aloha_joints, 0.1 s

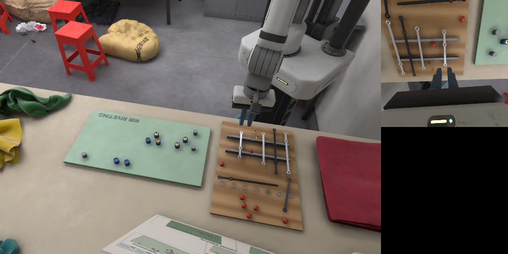R joints -24 27 133 -1 20 -18, 409 153 81, 1 0 -100, 67 -74 1, 14. Torso joints 525. Base. Camera 869 408 650, -42 -47 -77, -76 65 2
[-0.416, 0.463, 2.315, -0.015, 0.355, -0.307, 0.12, 0.525, 0.000, 0.000, 0.000]

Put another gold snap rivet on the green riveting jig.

[-0.495, 0.476, 2.367, -0.012, 0.297, -0.196, 0.12, 0.525, 0.000, 0.000, 0.000]
